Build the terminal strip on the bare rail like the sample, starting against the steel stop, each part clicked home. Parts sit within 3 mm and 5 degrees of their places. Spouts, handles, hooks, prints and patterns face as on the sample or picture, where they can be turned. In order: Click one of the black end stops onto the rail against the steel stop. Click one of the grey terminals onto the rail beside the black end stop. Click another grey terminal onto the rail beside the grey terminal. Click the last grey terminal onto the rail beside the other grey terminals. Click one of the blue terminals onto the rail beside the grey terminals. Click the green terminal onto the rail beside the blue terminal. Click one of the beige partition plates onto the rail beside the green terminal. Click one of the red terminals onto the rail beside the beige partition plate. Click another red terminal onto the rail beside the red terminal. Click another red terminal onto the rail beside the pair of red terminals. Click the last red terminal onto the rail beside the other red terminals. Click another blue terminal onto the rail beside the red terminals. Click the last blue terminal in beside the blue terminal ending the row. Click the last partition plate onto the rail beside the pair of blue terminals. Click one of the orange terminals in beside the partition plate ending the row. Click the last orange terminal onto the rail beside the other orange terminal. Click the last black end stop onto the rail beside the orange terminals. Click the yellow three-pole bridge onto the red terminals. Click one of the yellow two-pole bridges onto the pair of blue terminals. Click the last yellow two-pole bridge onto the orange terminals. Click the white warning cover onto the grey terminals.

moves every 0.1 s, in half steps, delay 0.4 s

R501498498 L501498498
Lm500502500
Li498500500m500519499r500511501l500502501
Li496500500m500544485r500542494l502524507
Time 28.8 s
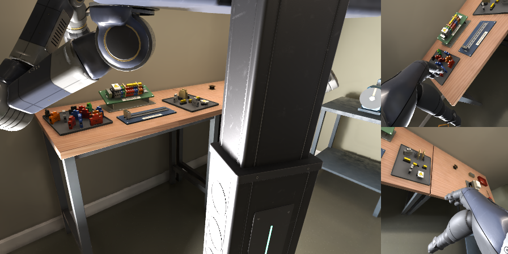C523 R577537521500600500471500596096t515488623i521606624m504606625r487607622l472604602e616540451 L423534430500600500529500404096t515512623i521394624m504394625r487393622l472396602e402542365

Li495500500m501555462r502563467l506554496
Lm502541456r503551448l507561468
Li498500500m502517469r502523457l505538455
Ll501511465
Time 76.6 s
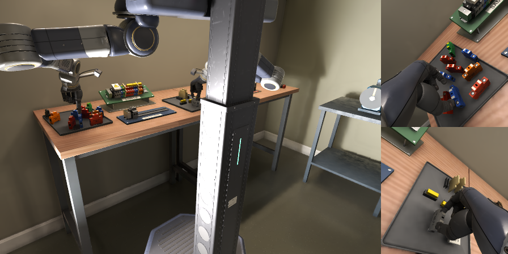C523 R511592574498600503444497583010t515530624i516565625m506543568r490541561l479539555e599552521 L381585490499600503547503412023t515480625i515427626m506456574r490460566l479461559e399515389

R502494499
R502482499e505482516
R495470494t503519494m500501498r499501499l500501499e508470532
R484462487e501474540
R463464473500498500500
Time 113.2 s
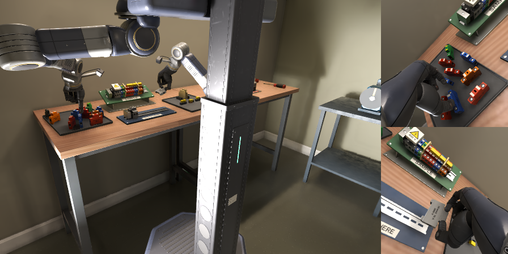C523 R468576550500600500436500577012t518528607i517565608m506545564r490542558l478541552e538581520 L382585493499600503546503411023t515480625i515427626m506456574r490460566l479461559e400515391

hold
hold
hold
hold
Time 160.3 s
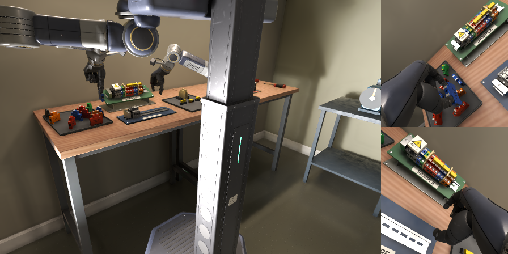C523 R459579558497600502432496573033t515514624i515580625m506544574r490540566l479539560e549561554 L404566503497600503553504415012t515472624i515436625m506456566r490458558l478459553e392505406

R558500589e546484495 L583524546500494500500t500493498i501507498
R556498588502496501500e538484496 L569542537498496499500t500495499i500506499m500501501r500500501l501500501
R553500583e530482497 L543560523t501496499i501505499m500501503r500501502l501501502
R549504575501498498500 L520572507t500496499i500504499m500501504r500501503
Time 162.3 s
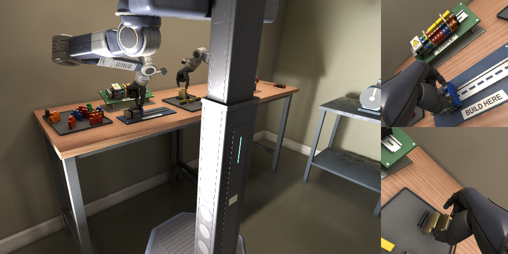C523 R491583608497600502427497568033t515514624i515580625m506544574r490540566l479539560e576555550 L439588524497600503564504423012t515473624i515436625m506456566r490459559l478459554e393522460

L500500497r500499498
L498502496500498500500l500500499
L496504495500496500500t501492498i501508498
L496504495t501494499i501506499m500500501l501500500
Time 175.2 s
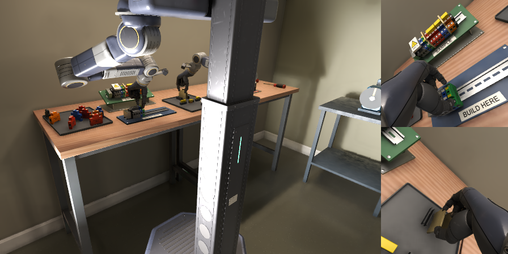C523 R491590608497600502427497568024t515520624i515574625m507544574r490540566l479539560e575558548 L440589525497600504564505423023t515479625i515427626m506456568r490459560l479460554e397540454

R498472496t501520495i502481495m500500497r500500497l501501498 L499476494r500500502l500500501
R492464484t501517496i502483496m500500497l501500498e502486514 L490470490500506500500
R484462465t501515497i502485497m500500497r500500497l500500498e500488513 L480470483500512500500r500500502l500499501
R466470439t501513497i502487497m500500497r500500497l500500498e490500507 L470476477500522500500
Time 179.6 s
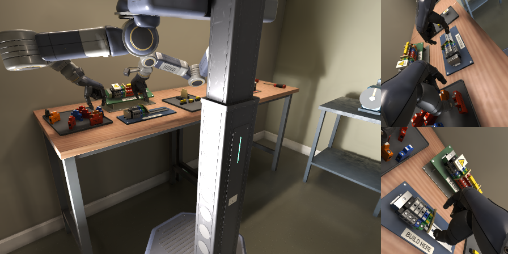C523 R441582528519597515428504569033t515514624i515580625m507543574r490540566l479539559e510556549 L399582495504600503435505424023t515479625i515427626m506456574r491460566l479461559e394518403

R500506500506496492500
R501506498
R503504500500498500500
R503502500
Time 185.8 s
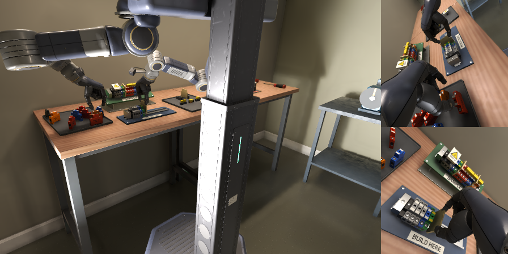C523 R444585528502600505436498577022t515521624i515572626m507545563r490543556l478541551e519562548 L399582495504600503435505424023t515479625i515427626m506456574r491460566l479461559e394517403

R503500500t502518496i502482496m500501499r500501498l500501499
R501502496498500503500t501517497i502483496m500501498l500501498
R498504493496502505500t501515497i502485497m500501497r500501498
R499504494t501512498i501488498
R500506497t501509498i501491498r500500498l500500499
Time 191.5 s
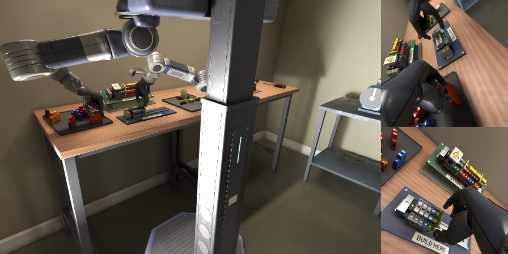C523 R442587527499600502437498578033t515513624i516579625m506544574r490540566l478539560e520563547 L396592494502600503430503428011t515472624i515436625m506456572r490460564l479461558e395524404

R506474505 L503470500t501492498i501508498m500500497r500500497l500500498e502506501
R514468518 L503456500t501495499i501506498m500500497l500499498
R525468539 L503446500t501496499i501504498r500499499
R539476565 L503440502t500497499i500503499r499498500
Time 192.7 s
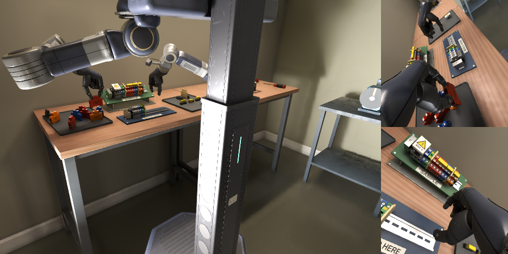C523 R458579552499600503436497577033t515513624i516579625m506544574r490540566l478539560e540562553 L399570496502600503437503423011t515472624i516436625m506456566r490458559l478459554e397528402

R556500592502496501500 L550498533500460500500t501496499i501504499m500500501r500501501l501500501
R556498592 L550498533500460500500t500496499m500501503r500501503l501501502
R554498591502498501500 L549498532503460500500t500497499i500503499m500501504r500501503l501501503
R554500591e535480504 L549498532503462500500m500501504r500501503l500501503
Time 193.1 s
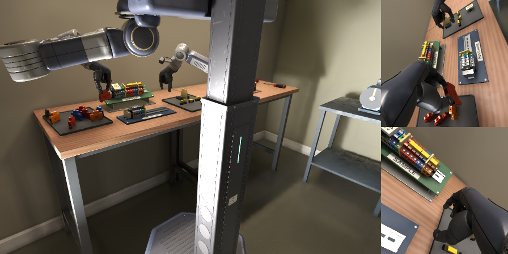C523 R469579573498600502434497575033t515513624i516579625m506544574r490540566l478539560e558562552 L408566502501600503461503408012t515473624i515436626m506455563r490457556l478459551e396523401

R554500588500498500500 L549498532500462500500t500498500i500502500m500500504r500501503l500501503
R552500584500498500500 L549500532498460499500t500496499i500504499
R547504578502498501500 L547500533500458500500t501494499i501506499m500500501
R537510563502498501500 L547498533502460501500t500496499i500505499r500500499l501500499
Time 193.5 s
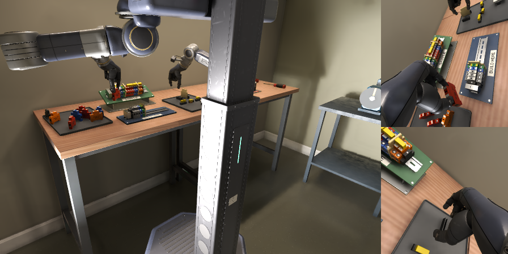C523 R481579593498600503432496573033t515513624i516579625m506544574r490540566l478539560e568559550 L418566509499600503489503401013t515473624i515436626m507456567r490458559l479460554e393518406

R527516543 L546498532503460500500i500504499
R514518521 L547500531501460498500t500497500i500503499r499500500l501500500
R505514506 L547506531500460500500t500498500m500500501r500500501l500500501e514510621
L544512531500460500500r500500502e525508619
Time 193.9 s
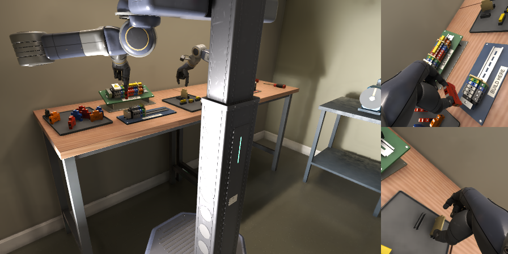C523 R491580611497600503431496572033t515513624i516579625m506544574r490540566l478539560e573555551 L429566517498600502519503402012t515473624i515436626m507456569r490459562l478461556e388518422

R501502498 L542522527500462500500i500502499m500500502l500500501
L534534521500470500500r500500502l500500501
L525544514500478500500i500502500
L512552507t500495499i500504500
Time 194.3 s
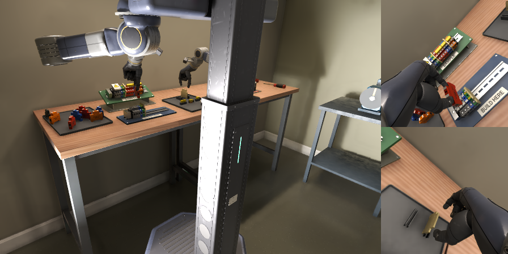C523 R494583616497600503431496572033t515513624i516579625m506544574r490540566l478539560e574555551 L439567524498600503547503412013t515474625i515436626m507457570r490459562l479461556e389521447

L504554501t500493498i501507498m500500499r500500499l501500499e509524502
L500554497502500501500t500495499i501506499m500500497r500500497l501499498e504518495
L500548497e504516495
L500534497i501504499m500500499r500500499
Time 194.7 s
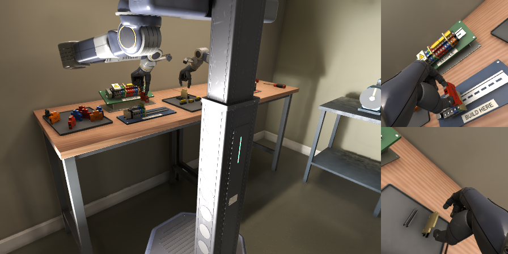C523 R494584616497600503431496572033t515513624i516579625m506544574r490540566l478539560e574556551 L445575529497600502564503423013t515474625i515435626m507457571r490459564l478461557e396527465

L500520497t500496499l500500501
L500508497i500503499m500500502r500500501
Lt501497500l500501502
Lr500500502
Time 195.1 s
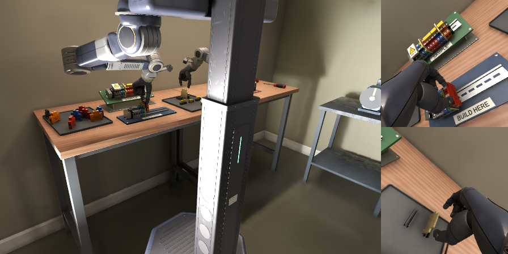C523 R494583616497600503431496572033t515513624i516579625m506544574r490540566l478539560e574556551 L445586529497600502564504423012t515473624i515436626m507457569r490459561l479460555e398531465

Lm499500502
Lt500497499
Ll500500501
R498496496 Lr500500501
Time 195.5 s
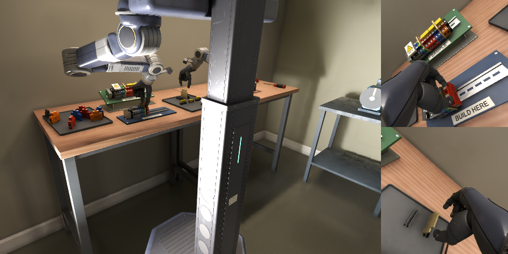C523 R494584616497600503431496572033t515513624i516579625m506544574r490540566l478539560e574556551 L445588529497600502564504423013t515474625i515436626m507457570r490459562l479460557e398533465

Li500503500
R498498496
hold
hold
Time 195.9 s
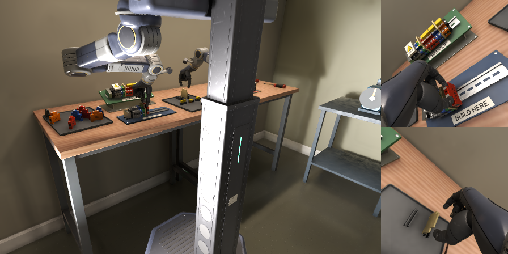C523 R494584616497600503431496572033t515513624i516579625m506544574r490540566l478539560e573555551 L445588529497600502564504423013t515474625i515436626m506457572r490459564l478461558e398533465

L498500493499500504500
L496502492498502509500
L496504495m500500501
L495506496
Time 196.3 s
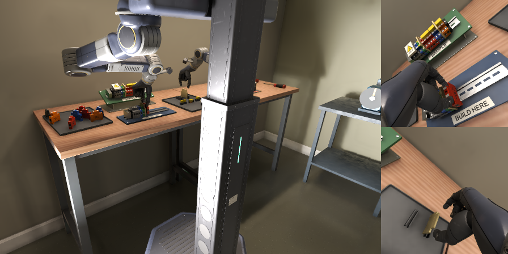C523 R494583616497600503431496572033t515513624i516579625m506544574r490540566l478539560e573556551 L445588529497600502564504423013t515474624i515436626m506457572r490459564l478461558e398533465

L496508495
L498510496
L500518497
L500524497
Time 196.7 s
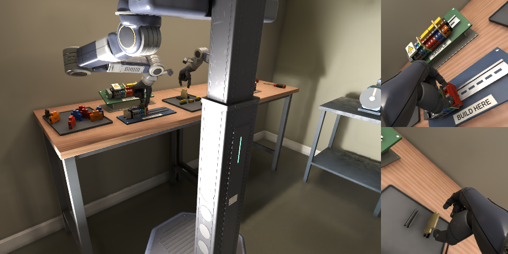C523 R494583616497600503431496572033t515513624i516579625m506544574r490540566l478539560e573556551 L444589528493600502563506422013t515474624i515436626m506457572r490459564l478461558e398532465

R500498497 L498532496e503508500
L496540495e504510501
L494542495
L492540494t500496500i501506498
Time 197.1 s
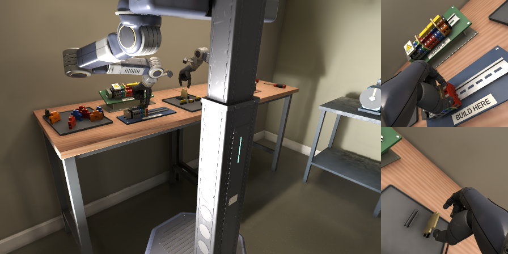C523 R494583616497600503431496572033t515513624i516579625m506544574r490540566l478539560e573555551 L445591528493600502563506422013t515474624i515436626m506457573r490459564l478461558e398533465

L492526494t501493500i502511497m500500498r500500498l501500499
L492512494t501490499i502514496m500500497r500500497l501499497
L494500495t501485497i503517495m500500497
L496492495i502516495m500500497r500500497l500500498
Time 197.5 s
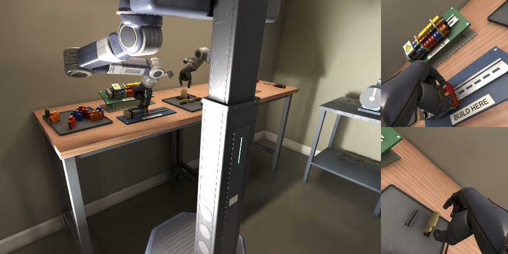C523 R494583615497600503431496572033t515513624i516579625m506544574r490540566l478539560e573555551 L445591529494600503563506422012t515472623i515434626m506457573r490459564l478461558e398533465

L498492496t501487497i502511497m500500497r500500497l500500498
Lt500490498i501508498m500500497l500500498
Lt500492499i501506499m500500497r500499497l500499498
Lt500494499i501506499m500499498r499499499
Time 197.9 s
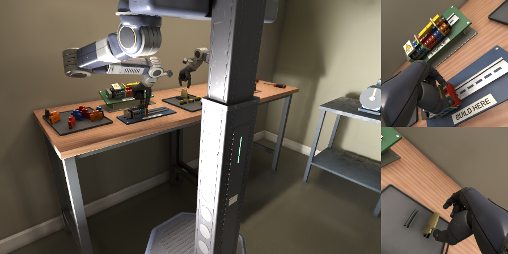C523 R494584616497600503431496572033t515513624i516579625m506544574r490540566l478539560e573556551 L444591528494600501563505422011t515473624i516437625m506456570r490459562l479460555e398533465

L500498497t500496499i500505499m500499500r500499501l500500501
L500496497i500504499m500500502r500500502
L500492497t500496499m500501503r500501503l501501503
L503490500t500497500m500501504r500501503
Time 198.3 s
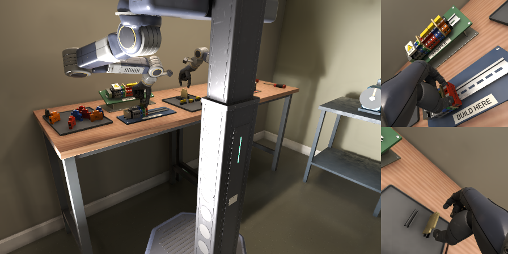C523 R494583616497600503431496572033t515513624i516579625m506544574r490540566l478539560e573556551 L444590528493600501563505423012t515473625i515436626m506456566r490459558l478459553e398533465

L506490502l500501502
Li501503499m500500503r500500502l500500502
Li500503499
hold
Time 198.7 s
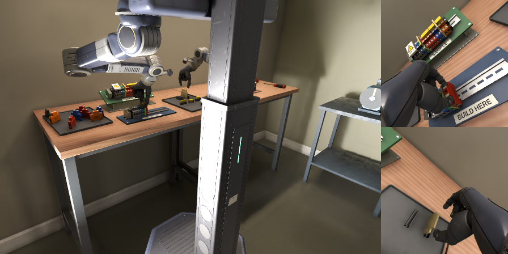C523 R494583616497600503431496572033t515513624i516579625m506544574r490540566l478539560e573556551 L444589528493600502563506423012t515473625i515436626m506457568r490459561l479460555e398533465

Lt500497499r500500501
Lm500500501
L500500497500498497500e496492499
L497502498498498493500r500500501l500500501e494498491
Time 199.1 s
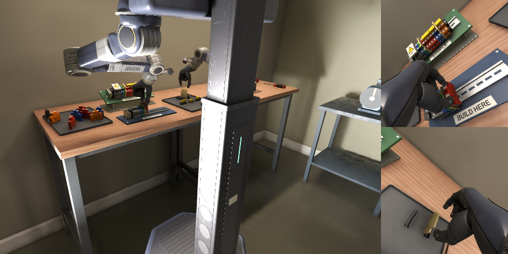C523 R494583616497600503431496572033t515513624i516579625m506544574r490540566l478539560e573556551 L445588529493600502563506423013t515474625i515436626m506457571r490459563l479460557e399533466

L495502496497498490500
L496502495497498490500
L498504496
L498506496
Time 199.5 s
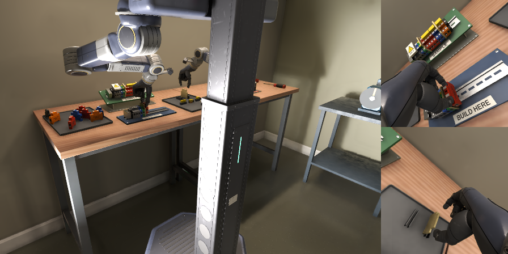C523 R494583616497600503431496572033t515513624i516579625m506544574r490540566l478539560e573556551 L445588529494600501563505423013t515474625i515436626m506457572r490459564l479460558e398532466

L500508497
L500512497
L500518497
L498526496e501508496
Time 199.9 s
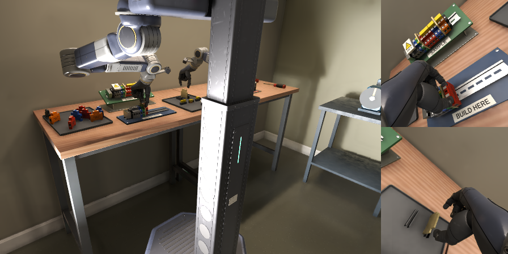C523 R494583616497600503431496572033t515513624i516579625m506544574r490540566l478539560e573556551 L444589528500600499564500424013t515474625i515436626m506457572r490459565l478460558e397533463

L499538494e502512497
L498548493e504514498
L499550494t500492499i501507499m500499499r500500499l501500499
L499548494496500499500t501487498i502511497m500500497r500500497l501500498
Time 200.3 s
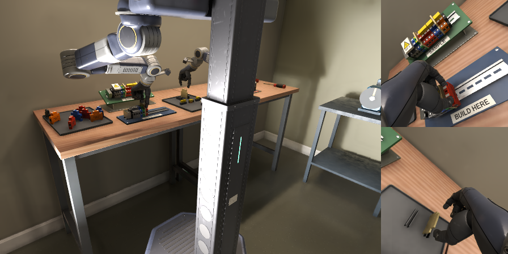C523 R494583616497600503431496572033t515513624i516579625m506544574r490540566l478539560e573555551 L444591529500600500564501423013t515474625i515436626m506457572r490459565l478460559e398534462

L499532494t502482496i503517495m500500497
L499516494t502480495i503518494m500500497r500500497l500500498
L500502493t502482496i503517495m500500497r500500497l500500498
L502492494t501485496i502513496m500500497l500499498
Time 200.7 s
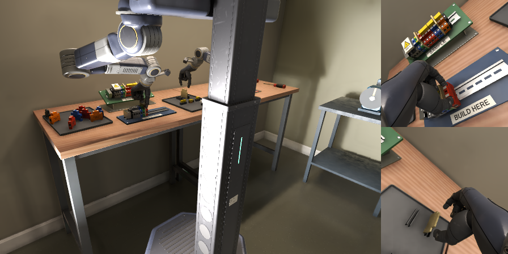C523 R494583615497600503431496572033t515513624i516579625m506544574r490540566l478539560e573555551 L444591529500600502565501424013t515475624i515437625m506456572r490459564l479460558e397534462

L502490494t501488497i502510497m500500497r500500497l501499498
Lt500491498i501508498m500500497l500499498
Lt500493499i501506499m500499498r500499498l500499498
Lt500495499i500506498m500499500r499499500l500500499
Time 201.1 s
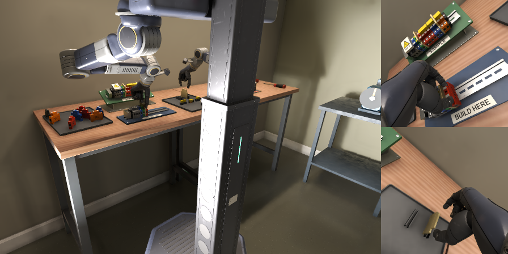C523 R494584616497600503431496572033t515513624i516579625m506544574r490540566l478539560e573556551 L444591528500600500565500424011t515473624i516438625m507456568r490459560l479460555e397534462

Lt500497500i500504499m500500501r500499501l500500501
L501494498t500499500i500502500r500500501l500500501
Lt500501500i501500500m500501500r500501500
L500494497t500502500i500499500
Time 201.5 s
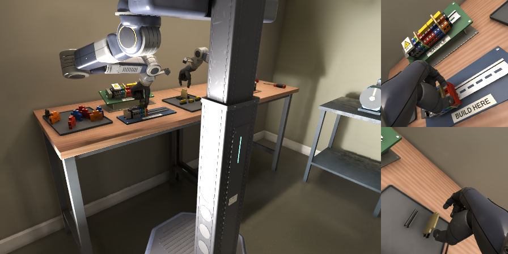C523 R494583616497600503431496572033t515513624i516579625m506544574r490540566l478539560e573556551 L444590528500600500565500424012t515473624i516436626m507456564r490459558l479459553e397534462

L500492497t500503499i500497499
L500480497t500504499i500496499e496484505
L496470495t500506500i500492500m500499503r500500502l501501502
L478466483500502500500i500494500m500500506r500500504l501502503
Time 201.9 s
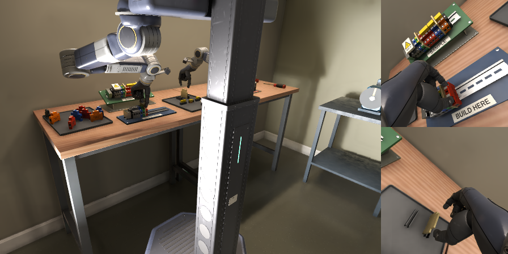C523 R494583616497600503431496572033t515513624i516579625m506544574r490540566l478539560e573556551 L444590528500600500565500424014t515474625i516435626m507456565r490459559l478459553e397534462

L453470469500504500500t500501500i500497500m500500506l500500503
L429478454500508500500m499500506r500500502l500500503e464474402
L415488443502512501500r500500502l500500502e464464372
L409496441502518501500r500500502e476460356
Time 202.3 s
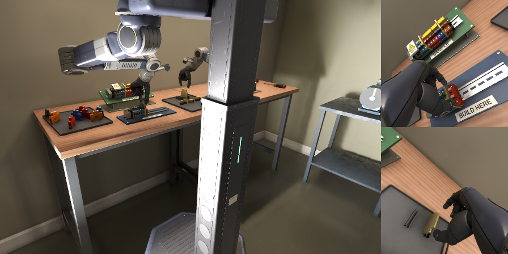C523 R494583616497600503431496572033t515513624i516579625m506544574r490540566l478539560e573556551 L443585528500600500564500423022t515479624i515428626m507456567r490459560l479460554e396531462

L409500441502522501500m500500501r500500502l500500501e494460352
L409500441502524501500r500500502l500500501e507448352
L409498441502528501500r500500502
L409500441500530500500
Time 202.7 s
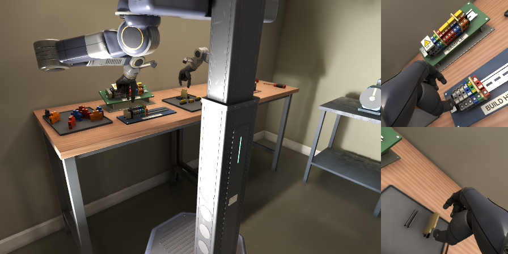C523 R494583616497600503431496572033t515513624i516579625m506544574r490540566l478539560e573556551 L427581518499600500558501419023t515479624i515427626m506456573r490460563l478460558e389525443

L411500442501530498500l501501501
L420498450503524500500e527414451
L430498457504520501500
L433498459502518501500
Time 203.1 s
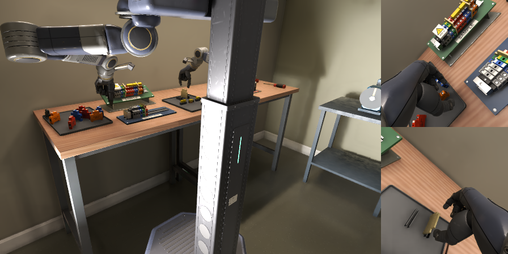C523 R494583616497600503431496572033t515513624i516579625m506544574r490540566l478539560e573556551 L407581505499600501541501409023t515479624i515427626m506457574r490460566l478460559e390514411

L430500460502514501500e518512466
L431502458502514501500e522572444
L443508459503512500500
L454514465502510501500
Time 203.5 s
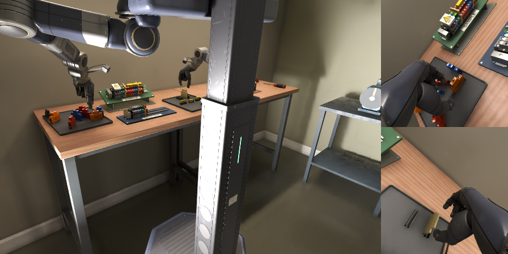C523 R494583616497600503431496572033t515513624i516579625m506544574r490540566l478539560e573555551 L390581495499600502525502403023t515479624i515427626m506457574r490460566l479461560e397496399

L473518479
L490516493
L498510499
hold
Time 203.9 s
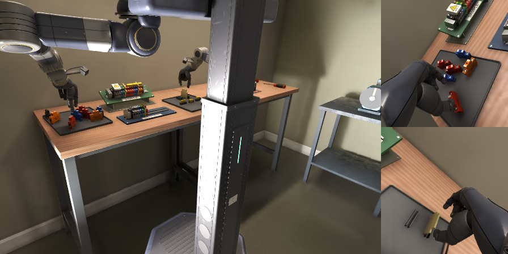C523 R494583615497600503431496572033t515513624i516579625m506544574r490540566l478539560e573556551 L376582486499600504517504401023t515479624i515427626m506457574r490460566l479461560e401505389

L501498498500500500500
L501498498
hold
L503506500
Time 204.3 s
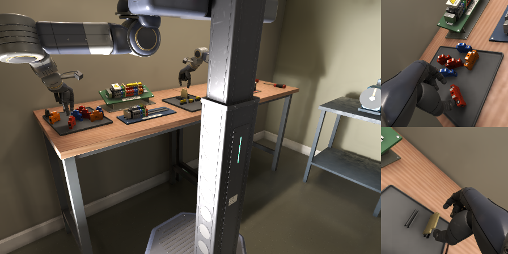C523 R494583616497600503431496572033t515513624i516579625m506544574r490540566l478539560e573556551 L373585485499600504515504401023t515479624i515427626m506457574r490460566l479461560e402510388

L503514500
L503522500
L502528501498502499500t500497500i500504500e494512508
L500522500t500496500i500505500e495510506
L501514498500500500500t500496500i500505500e499506502
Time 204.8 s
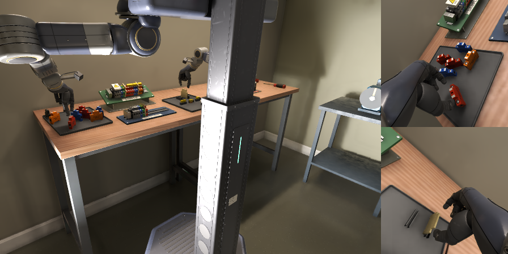C523 R494583616497600503431496572033t515513624i516579625m506544574r490540566l478539560e573556551 L373586484499600504515504401023t515479624i515427626m506457574r490460566l479461560e402511388

Lt499496500i499505500
Li499504500
Lt500497500
Lt501496499i501506498l500500499
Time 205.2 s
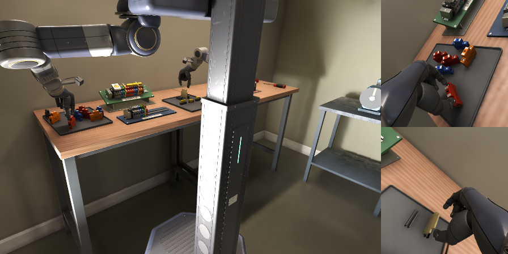C523 R494583616497600503431496572033t515513624i516579625m506544574r490540566l478539560e573556551 L373591485500600503514503401018t515476624i516430626m506457574r490460566l479461560e401514389

Lt501488497i502514496m500500498r500500497l500500498
Lt501481494i503520493m500500497l500500497
L502500501t502480494i503520493m500500497r500500497l501500497
Lt502480494m500500497r500500497
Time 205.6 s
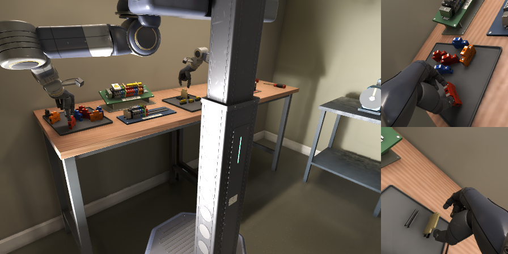C523 R494583616497600503431496572033t515513624i516579625m506544574r490540566l478539560e573555551 L373592484499600503514503401013t515473624i515434626m506457574r490460566l479461560e401514389

L503498500m500500497r500500497l501499497
L503498500t502481494i503518494m500500497r500500497
Lt502483495i503517495m500500497r500500497l500500498
Lt502484495i503515495m500500497r500499497l500500498
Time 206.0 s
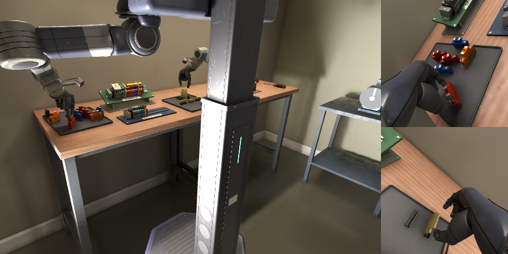C523 R494583616497600503431496572033t515513624i516579625m506544574r490540566l478539560e573555551 L373592485500600503514503401010t515472624i515437625m506457571r490460563l479461557e401514389

L501492498t501486496i502514495m500500497l500500498
L501482498t501488497i501512496m500500497r499499498l500499498
L501462498t501489497r499499498
L503434500t501487497m500499498l500499499
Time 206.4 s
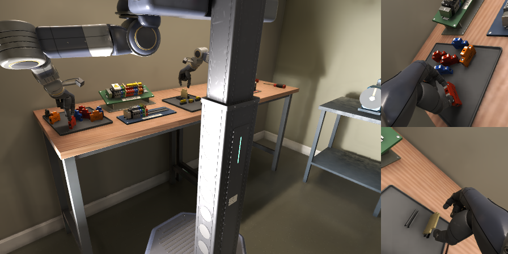C523 R494583616497600503431496572033t515513624i516579625m506544574r490540566l478539560e573555551 L373592485499600503514503401011t515472624i516436625m506456567r490460559l479460554e401514390

L512418504i502513496r500499499l500499499e504446495
L529418515500498500500e502434501
L550432530500494500500e498426513
L573458545500490500500
